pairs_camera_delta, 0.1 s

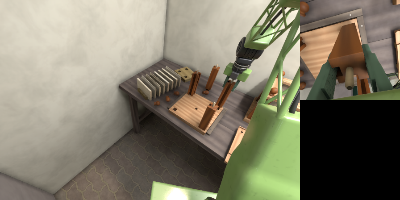R 453 -67 797, 0 69 72, 73 49 -47, 41. Base. Camera 723, 0 -70 -71

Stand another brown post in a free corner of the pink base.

position x=-1 y=+3 z=+1 grip=-14 | base forward=+0 left=+0 turn_left=+0.0
